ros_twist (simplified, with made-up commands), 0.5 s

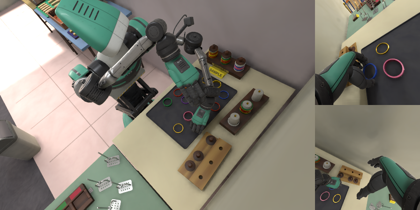R 586 -18 472, 0 0 -100, 99 -17 0, 96, tips 15 -12 123, 21 106 124, 4 106 125, -13 107 122, -28 104 102. L 566 43 39, -1 0 -100, -9 100 0, 54, tips 15 -12 124, 21 -81 125, 5 -81 125, -13 -76 122, -28 -90 109. Base. Camera 816 -288 985, -46 26 -85, 73 66 -20

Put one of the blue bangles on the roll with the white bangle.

right_twist: {linear: {x: 0.000, y: 0.000, z: 0.000}, angular: {x: 0.00, y: 0.00, z: 0.00}}
right_gripper: {position: 0.096}
right_thumb: {thumb_x: 0.000, thumb_y: 0.000, thumb_z: 0.000}
right_index: {index_x: 0.000, index_y: 0.000, index_z: 0.000}
right_middle: {middle_x: 0.000, middle_y: 0.000, middle_z: 0.000}
right_ring: {ring_x: 0.000, ring_y: 0.000, ring_z: 0.000}
right_little: {little_x: 0.000, little_y: 0.000, little_z: 0.000}
left_twist: {linear: {x: 0.135, y: 0.123, z: 0.118}, angular: {x: 0.00, y: 0.00, z: 0.50}}
left_gripper: {position: 0.039}
left_thumb: {thumb_x: 0.000, thumb_y: 0.000, thumb_z: 0.000}
left_index: {index_x: 0.000, index_y: 0.002, index_z: 0.000}
left_middle: {middle_x: -0.001, middle_y: 0.003, middle_z: 0.000}
left_ring: {ring_x: 0.000, ring_y: 0.000, ring_z: 0.000}
left_little: {little_x: 0.000, little_y: 0.000, little_z: 0.000}
cmd_vel: {linear: {x: 0.000, y: 0.000}, angular: {z: 0.000}}
